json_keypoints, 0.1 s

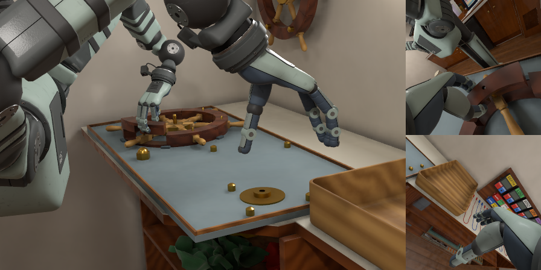R 441 -410 241, 0 1 -100, 100 7 0, 81, tips 13 -10 103, 18 89 104, 3 90 105, -11 90 102. L 304 400 66, -6 4 -100, 56 83 0, 28, tips 13 -17 104, 20 -58 105, 5 -58 105, -8 -36 47. Base. Camera 267 -1051 438, 11 96 -27, 99 -14 -7
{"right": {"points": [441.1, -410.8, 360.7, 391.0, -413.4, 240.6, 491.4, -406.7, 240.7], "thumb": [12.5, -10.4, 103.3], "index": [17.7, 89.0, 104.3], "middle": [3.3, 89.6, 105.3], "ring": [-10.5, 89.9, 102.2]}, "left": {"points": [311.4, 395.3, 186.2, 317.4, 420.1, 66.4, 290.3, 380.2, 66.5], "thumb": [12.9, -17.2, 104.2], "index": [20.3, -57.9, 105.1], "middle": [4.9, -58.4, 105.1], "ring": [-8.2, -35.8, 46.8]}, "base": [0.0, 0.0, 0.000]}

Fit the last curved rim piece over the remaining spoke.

{"right": {"points": [441.0, -411.1, 360.7, 391.0, -413.5, 240.6, 491.3, -406.9, 240.7]}, "left": {"points": [312.0, 394.1, 180.6, 313.7, 413.2, 61.0, 294.4, 385.9, 61.0], "thumb": [14.7, -37.5, 98.6], "index": [18.8, -47.4, 102.3], "middle": [4.5, -48.2, 101.5], "ring": [-8.2, -35.8, 46.7]}, "base": [0.0, -0.1, 0.000]}
